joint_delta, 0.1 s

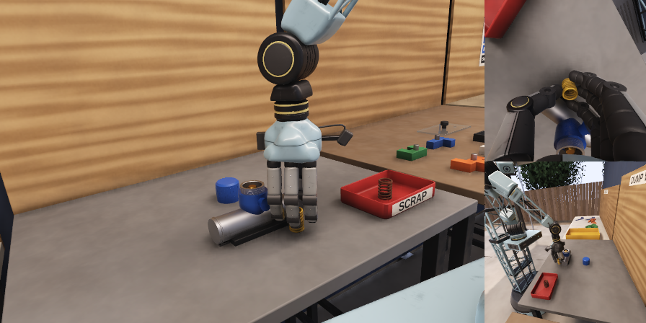R joints 54 37 54 128 -51 39 -107, 550 -82 42, 0 -1 -100, -81 59 -1, 23, tips 0 -16 174, 30 15 176, 0 31 179, -30 14 176. Torso joints 495. Camera 28 210 329, 90 -33 -30, -37 -93 -9

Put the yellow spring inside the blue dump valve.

R519483525497528517480485t500502500i500501500m500487497r500501501
